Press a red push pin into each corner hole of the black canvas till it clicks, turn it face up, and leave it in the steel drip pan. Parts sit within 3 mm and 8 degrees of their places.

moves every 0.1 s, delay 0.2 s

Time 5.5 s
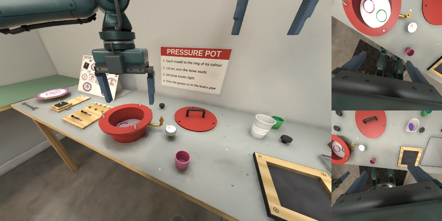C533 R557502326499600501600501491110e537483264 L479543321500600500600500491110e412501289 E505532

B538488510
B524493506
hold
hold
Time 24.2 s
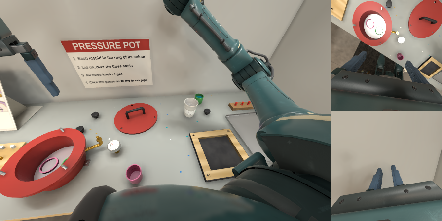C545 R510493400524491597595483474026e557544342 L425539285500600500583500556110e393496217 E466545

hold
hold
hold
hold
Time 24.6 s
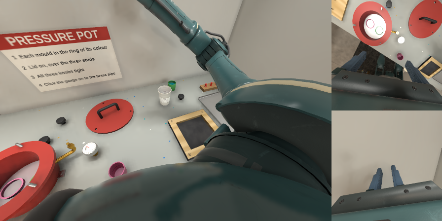C548 R488492399511491599598483487026e541543348 L418538274500600500574500567110e396495203 E458547

hold
R523496497499505489500
R547491493499510477500
R559488491499512473500
R557489491499512472500
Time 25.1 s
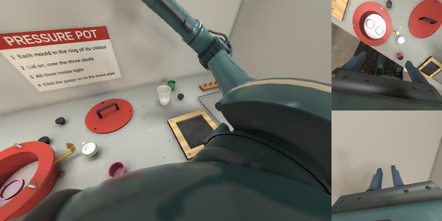C548 R497490398517489598593468481026e549541348 L418538274500600500574500567110e396495203 E458547

R555489491499512472500
R555489491499513473500
R556489491499513473500e547493482
R555488491499512473500
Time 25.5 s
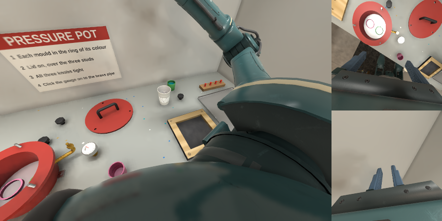C548 R521485394528481594567434467026e568539344 L418538274500600500574500567110e396495203 E458547

R555487491498512473500
R554488491498512472500
R554489491499512472500
R552492491499512474500
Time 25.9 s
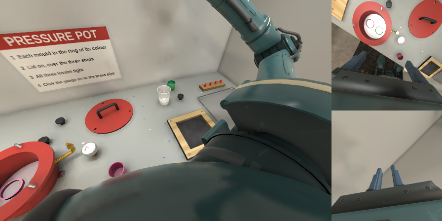C548 R545480390534470589528413460026e589538333 L418538274500600500574500567110e396495203 E458547

R547501491497511481500
R541513491495509490500
R534530491492506506500
R529544492489505520500e512504484
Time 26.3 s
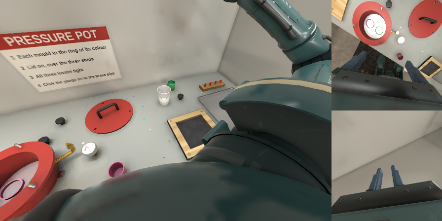C548 R566481387538463585496408462026e606538316 L418538274500600500574500567110e396495203 E458547

R524553492488504526500e507506489
R521556492488504528500
R520558491488504528500
R519558490487504528500
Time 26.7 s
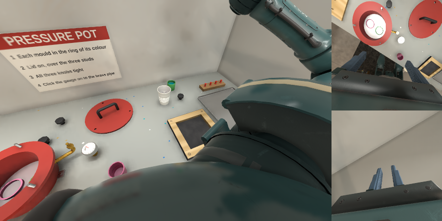C548 R576499383549488586521405475026e609540310 L418538274500600500574500567110e396495203 E458547

R518558490487503528500
R518558490487503528500e509514477
R516557491487504527500
R512555495487504527500
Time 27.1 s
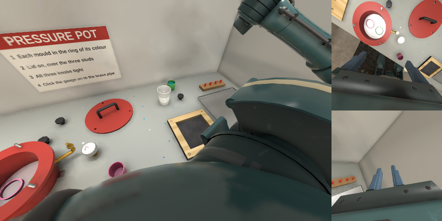C548 R585527379550530581561421491026e615544299 L418538274500600500574500567110e396495203 E458547

R504553502485505525500
R496550509482505522500
R487547519479505519500
R480544526476506517500
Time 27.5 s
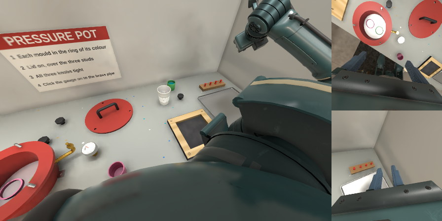C548 R587547378540559570583445499026e616547295 L418538274500600500574500567110e396495203 E458547

R476542529475506517500
R475540529476506517500
R475539529477506517500
R475538528477506516500
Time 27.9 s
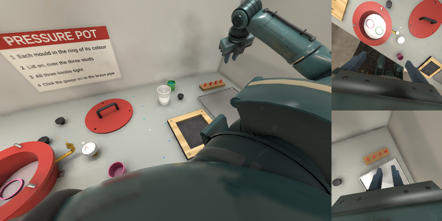C548 R577568391523591536596473507026e607543314 L418538274500600500574500567110e396495203 E458547

R478536524478505515500
R483534519481504513500
R489535513489503508500
R494538509
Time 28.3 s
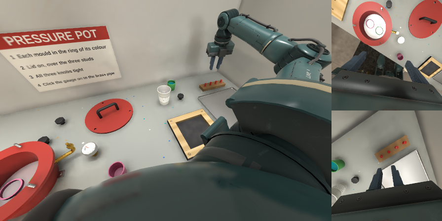C548 R567584401503600503600497504026e593540330 L418538274500600500574500567110e396495203 E458547

R499539504
R501536501
R501522500
R500508500
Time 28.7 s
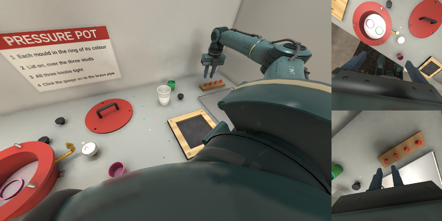C548 R565600403500600500600500503026e590542332 L418538274500600500574500567110e396495203 E458547

hold
hold
R499513503e497499503
R499526505e493501506
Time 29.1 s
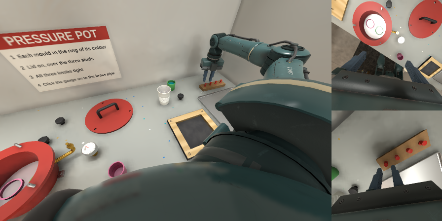C548 R565602403500600500600500503026e590542332 L418538274500600500574500567110e396495203 E458547

R499527504500499500500e493503505
R500520501
R500510500
hold
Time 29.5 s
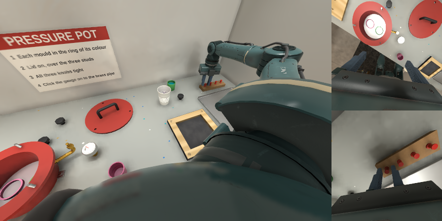C548 R565612405500600500600500504026e587543334 L418538274500600500574500567110e396495203 E458547

R500502500
R500502500500500500474
hold
hold
hold
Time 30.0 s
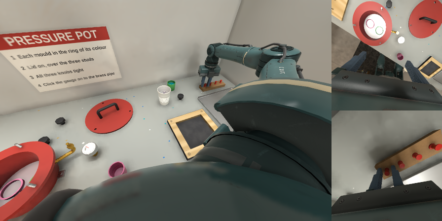C548 R565613405500600500600500504022e587544334 L418538274500600500574500567110e396495203 E458547

hold
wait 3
R501496500
R501489499
R498473498
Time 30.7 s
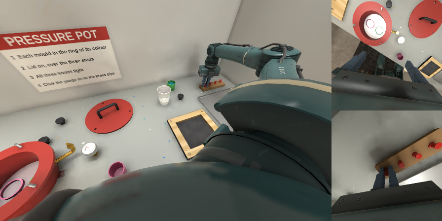C548 R565613405500600500600500504012e587544334 L418538274500600500574500567110e396495203 E458547

R494461495
R486464485500497500500
R479475473499494500500
R471487464499491500500
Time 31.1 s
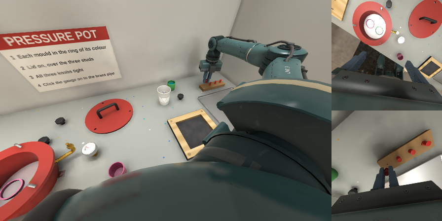C548 R563601403500600501600500504012e591541332 L418538274500600500574500567110e396495203 E458547

R466496459499490501500
R465500457499490501500
R464500456499490501500
R464501456499490500500
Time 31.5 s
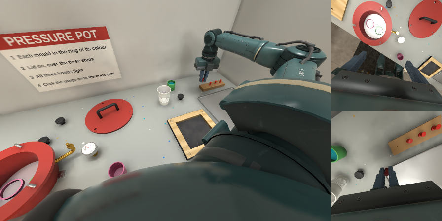C548 R551596387500600500598500517012e597541326 L418538274500600500574500567110e396495203 E458547

R464501456499490500500
R464501456499490501500
R464501456499490501500
R464501456499490501500
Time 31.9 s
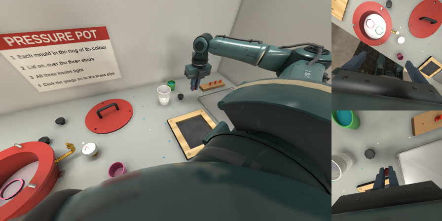C548 R536596368501600500595499532012e598541325 L418538274500600500574500567110e396495203 E458547

R464500456500490501500
R464500456500490501500
R465501457499490500500
R470508462499491500500
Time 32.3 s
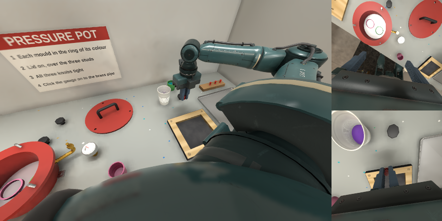C548 R521596349500600501589500546012e593542330 L418538274500600500574500567110e396495203 E458547

R476516470499493500500
R485526481499496500500
R492531490
R497522496
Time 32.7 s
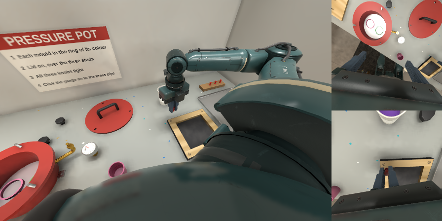C548 R509600334501600500583500556012e584544336 L418538274500600500574500567110e396495203 E458547

Re499490500
R500500500500500501500e501489501
hold
hold
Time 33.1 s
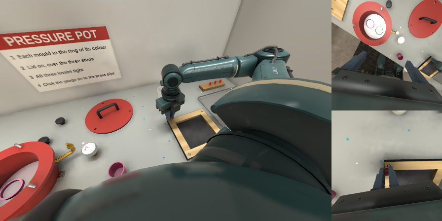C548 R508608333501600499583500556012e583545337 L418538274500600500574500567110e396495203 E458547

R501501500
hold
hold
R503500503
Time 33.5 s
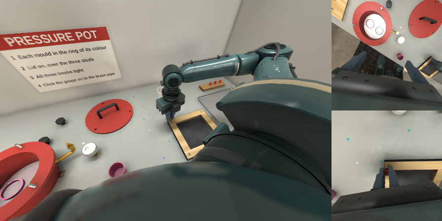C548 R508608333500600499583500556012e583543337 L418539274500600500574500567110e396495203 E458547

R506500504
R505500503
hold
hold
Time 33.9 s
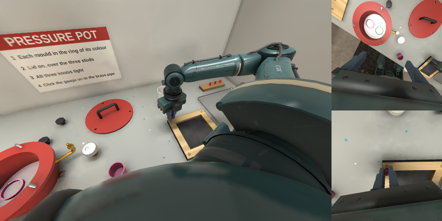C548 R510608334500600499583501556012e584543336 L418538274500600500574500567110e396495203 E458547

hold
R499502500
R499506500
R499509500
R499510500
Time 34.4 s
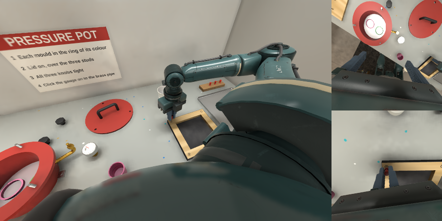C548 R510609334500600499583500556012e584543336 L418538274500600500574500567110e396495203 E458547

R500509500
R500508499
R500511499
R501512499
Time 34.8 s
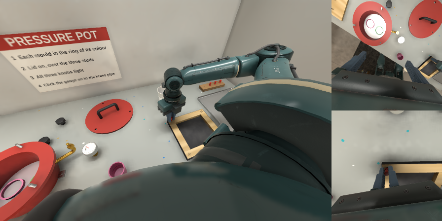C547 R509612335500600500583500556012e584544337 L418539274500600500574500567110e396495203 E458547

R501513500
R501514500
hold
hold
hold
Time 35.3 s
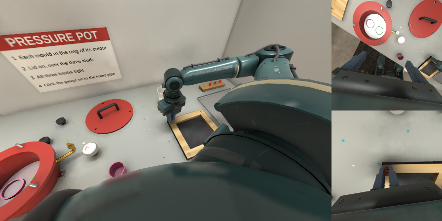C547 R509612335499600500583500556012e584544337 L418539274500600500574500567110e396496204 E458547

R502506499
R502500499
R503494499
R502488499
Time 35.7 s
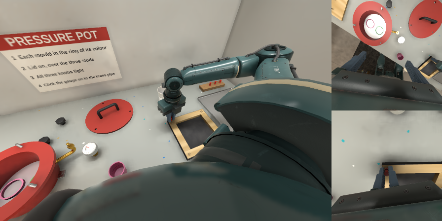C548 R509612334500600500583501556012e584544336 L418539274500600500574500567110e396495203 E458547

R501490499
hold
hold
hold
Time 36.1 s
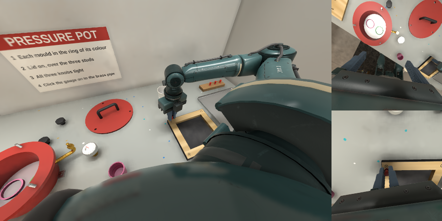C548 R510609334500600499583500556012e585543336 L418538274500600500574500567110e396495203 E458547

hold
R499503500
R498507501
R499510501
R500510500
R500508499
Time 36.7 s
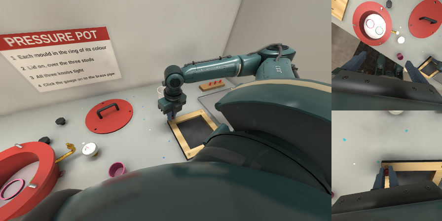C548 R510610334500600499583500556012e584544336 L418538274500600500574500567110e396495203 E458547

R500507500
R500508500
R500509501
R500511501
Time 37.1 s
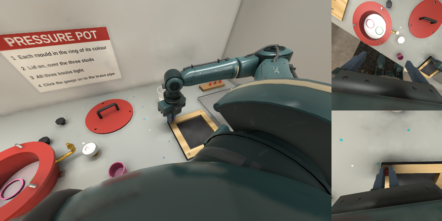C548 R509613334500600499583501556012e584544337 L418538274500600500574500567110e396495203 E458547

R500511501
hold
hold
hold
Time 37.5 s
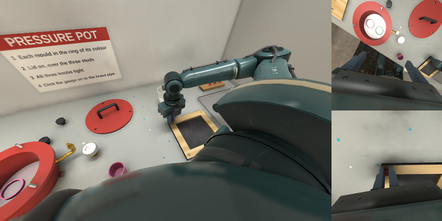C547 R509615334500600500583500556012e583545337 L418539274500600500574500567110e396495203 E458547

R501502500
R501499500500500500514
R501498500
hold
hold
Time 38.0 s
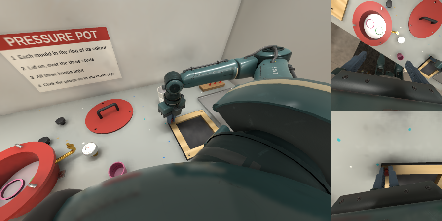C548 R510614334500600500583500556014e584545336 L418539274500600500574500567110e396495203 E458547

R500497500
R500481501
R501464503
R508458509
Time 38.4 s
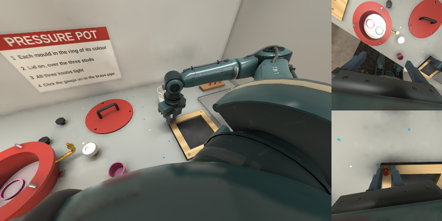C548 R510613334500600500583500556026e584544336 L418538274500600500574500567110e396495203 E458547

R515463517500501500500
R523475527500506499500
R530487534500510499500
R534495538500511500500
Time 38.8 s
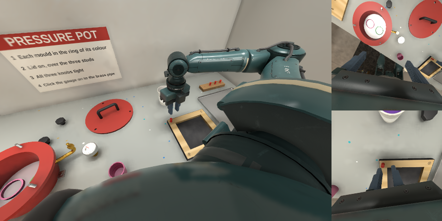C548 R514597339500600500583500555026e591541332 L418538274500600500574500567110e396495203 E458547

R536499540500510500500
R537501541500510499500
R537501541501509499500
R536500541501509499500
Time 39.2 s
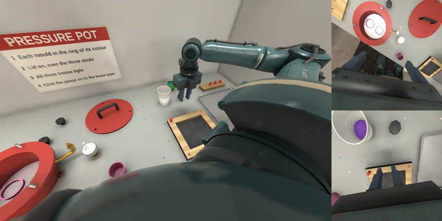C548 R529594356500600499591501541026e598541325 L418538274500600500574500567110e396495203 E458547

R536500541501509500500
R536500541501510500500
R536500541500510499500
R536500541500509499500
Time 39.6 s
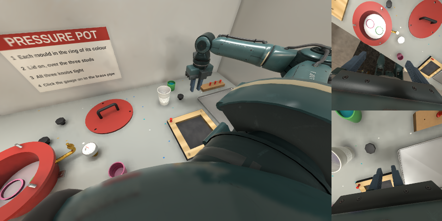C548 R542594371500600500595500530026e600541323 L418538274500600500574500567110e396495203 E458547

R536501540501509499500
R535501540501509500500
R535501540501509500500
R532503538501509499500
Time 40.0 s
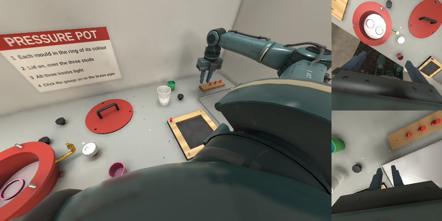C548 R560595391500600499599500514026e596541327 L418538274500600500574500567110e396495203 E458547

R528508533501509499500
R519519523
R510527513500502499500
R503520505
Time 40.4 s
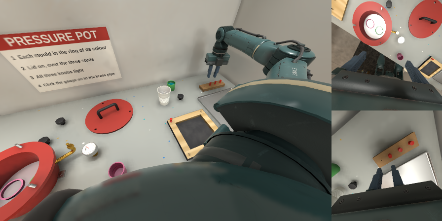C548 R573597406499600500600501501026e589543333 L418538274500600500574500567110e396495203 E458547

Re500497500
R500500500501500500500
hold
hold
